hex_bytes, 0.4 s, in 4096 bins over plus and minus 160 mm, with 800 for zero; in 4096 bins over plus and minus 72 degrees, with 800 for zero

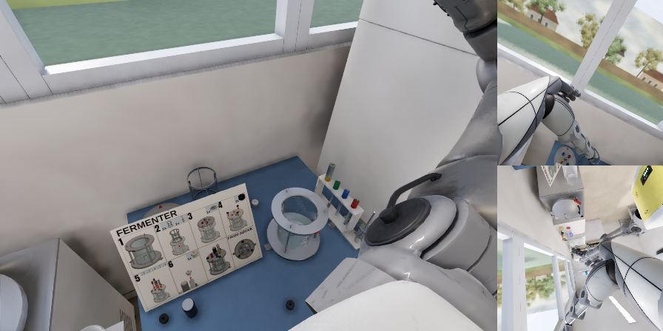R -66 -40 380, -92 -30 27, -40 67 -62, 104, tips 9 -10 133, 25 112 135, 6 113 135, -11 113 131. L -406 113 204, 51 45 73, 80 7 -60, 104, tips 9 10 133, 25 -112 135, 6 -113 135, -11 -113 131. Base. Head -38 44. Camera 1624, 0 70 72, 100 0 0

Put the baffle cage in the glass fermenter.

98657593B998938DA9000800800800800800800800800800800800800802804800800800800000800800800800800800800800800800800800800800800800800
